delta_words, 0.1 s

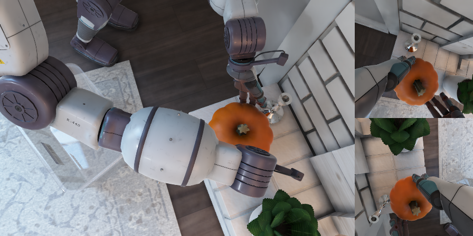R 201 762 178, 29 49 82, -25 87 -43, 41, tips 73 128 91, 39 183 110, 8 196 117. L 182 772 218, -19 47 -86, -36 -85 -38, 41, tips 72 -128 92, 38 -184 109, 6 -195 119. Camera 968, 0 96 28, 100 0 0

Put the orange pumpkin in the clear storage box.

R left 30 up 29 away 12 tipaway 3 cw 8 tipright 1 close 15t500500500i500487515m498487516 L left 40 up 33 near 5 tipnear 2 cw 10 tipleft 1 close 16t500500500i500517520m500512513
